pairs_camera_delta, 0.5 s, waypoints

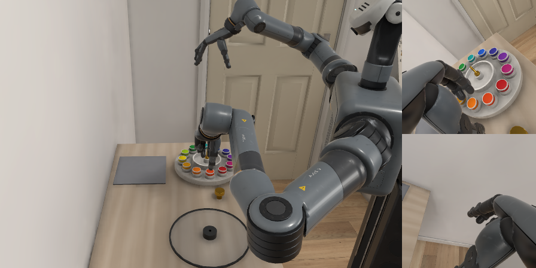R 43 -262 1246, -4 88 47, -95 -17 25, 96, tips 17 -13 122, 29 106 123, 6 107 125, -18 107 121. L 24 77 1033, -5 87 48, 18 48 -86, 50, tips 17 -13 123, 27 -80 125, 6 -80 125, -13 -40 67. Base. Camera 666, 4 -88 -47

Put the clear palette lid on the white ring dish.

R: position x=+0 y=+0 z=+0 rotation rx=+0.1 ry=+0.0 rz=+0.0 | L: position x=-1 y=+117 z=-142 rotation rx=-1.8 ry=+13.2 rz=+7.4 grip=-1 thumb thumb_x=+0 thumb_y=+0 thumb_z=+0 index index_x=+0 index_y=+0 index_z=+0 middle middle_x=+0 middle_y=+0 middle_z=+0 ring ring_x=+0 ring_y=+0 ring_z=+0 | base forward=+0 left=+0 turn_left=+0.0
